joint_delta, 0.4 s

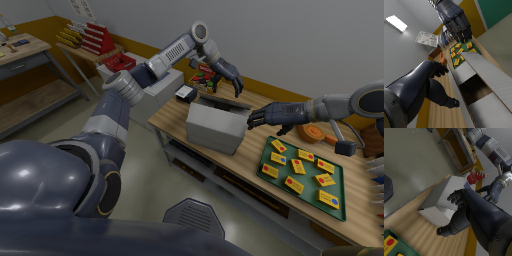R joints 62 85 -72 109 108 -72 -47, 427 -146 285, 23 1 -97, 2 100 1, 83, tips 15 -2 124, 21 95 125, 4 96 126, -12 96 122, -27 95 107. L joints 19 86 -68 53 113 -82 -65, 578 16 294, 6 -16 -99, 14 98 -15, 83, tips 15 2 125, 21 -96 125, 4 -96 125, -12 -96 121, -27 -97 106. Torso joints 654. Base. Head 17 54. Camera 105 22 655, 56 17 -81, 30 -96 0

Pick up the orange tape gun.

R500500500499500500499500t500500500i500500501m500500500r500500500l499503499 L499500500498500500499501t500500500i500500500m500500500r500500500l500500501 B483395501
